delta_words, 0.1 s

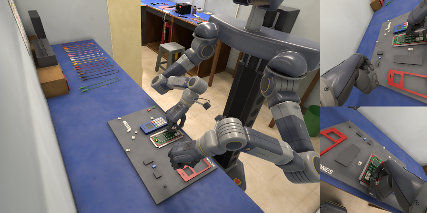R 98 645 651, 3 100 -3, -86 1 -51, 1, tips 18 35 106, 19 56 108, 7 45 63, -10 42 56, -22 41 51. L 99 569 408, 0 100 0, 95 0 -30, 4, tips 18 -33 107, 18 -61 108, 7 -44 74, -10 -40 66, -21 -39 60. Base. Camera 673, 3 61 79, 100 -4 0

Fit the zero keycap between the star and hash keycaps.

R right 1 down 4 close 1t500505497i501496498m500500500r500500500l501499501 L tipaway 0 close 1t500500500i500500500m500500500r500500500l500500500
